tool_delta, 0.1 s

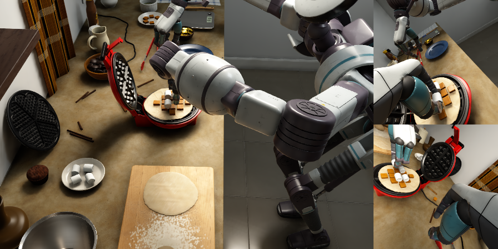R -72 860 1379, 0 100 0, -77 0 -63, 13, tips 21 34 154, 23 81 155, 8 54 93. L -39 878 1109, 0 100 0, 4 0 -100, 8, tips 21 -37 153, 24 -77 155, 8 -55 91. Camera 999, 0 67 74, 100 0 0

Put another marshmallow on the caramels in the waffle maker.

R500500500500500500501t500500500i499500500m500500500 L499499506500500497499t500499500i500500500m500500500
